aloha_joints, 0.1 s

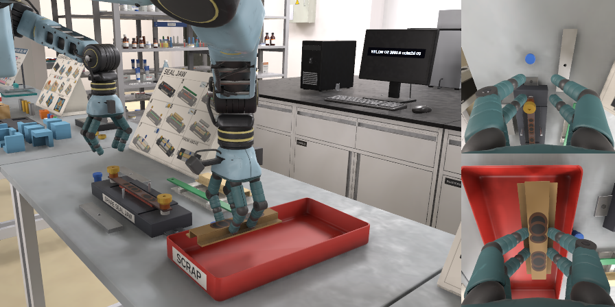R joints 85 67 -118 112 -106 61 143, 392 -299 918, 0 0 -100, 7 100 0, 24, tips 18 -20 131, 19 20 130, -19 21 131, -19 -20 131. L joints 76 57 -104 120 -110 73 68, 373 193 951, 0 0 -100, 100 0 0, 37, tips 19 27 131, 19 -26 131, -19 -27 131, -19 27 131. Torso joints 831. Base. Camera -53 -843 1232, 60 75 -27, 78 -62 0
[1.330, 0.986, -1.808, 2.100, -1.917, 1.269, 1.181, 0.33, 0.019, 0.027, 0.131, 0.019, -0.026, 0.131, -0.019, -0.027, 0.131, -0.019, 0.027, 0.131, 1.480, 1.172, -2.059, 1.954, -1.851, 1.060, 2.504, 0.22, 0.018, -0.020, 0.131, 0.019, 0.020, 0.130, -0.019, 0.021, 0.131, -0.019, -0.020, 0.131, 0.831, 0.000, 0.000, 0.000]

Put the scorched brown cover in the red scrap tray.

[1.330, 0.986, -1.808, 2.100, -1.917, 1.269, 1.181, 0.33, 0.019, 0.027, 0.130, 0.019, -0.026, 0.131, -0.019, -0.027, 0.131, -0.019, 0.027, 0.131, 1.451, 1.159, -2.069, 1.940, -1.874, 1.030, 2.526, 0.08, 0.018, -0.013, 0.129, 0.019, 0.008, 0.126, -0.019, 0.007, 0.127, -0.019, -0.006, 0.126, 0.831, 0.000, 0.000, 0.000]
